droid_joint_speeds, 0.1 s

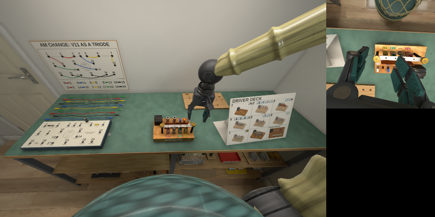R joints 167 37 15 140 -55 -50 74, 468 -254 255, 0 0 -100, 40 92 0, 60. Torso joints 648. Base. Camera 130 -16 679, 69 -13 -71, -19 -98 0

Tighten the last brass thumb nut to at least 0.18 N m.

done
